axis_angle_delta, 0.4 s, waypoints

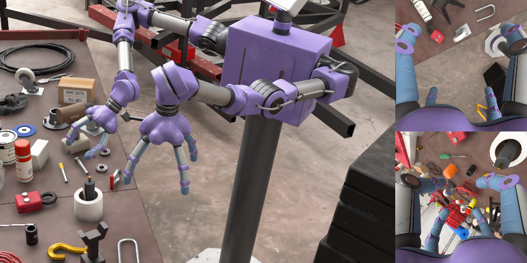R 555 -484 309, 67 -24 -70, 30 95 -5, 92, tips 0 -56 179, 56 0 179, 0 56 179, -56 0 179. L 737 -14 543, 0 0 -100, -38 -93 0, 195, tips 0 110 179, 110 0 179, 0 -110 179, -110 0 179. Camera 1694 572 1359, -76 -39 -52, -51 85 11

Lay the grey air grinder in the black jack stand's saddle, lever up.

right position: 2.0 3.0 1.3; rotation: -0.78 -0.29 0.56 7.6; gripper: 9.1; index: 0.0 0.0 0.0; middle: 0.0 0.0 0.0; ring: 0.0 0.0 0.0
left position: 0.0 0.1 0.0
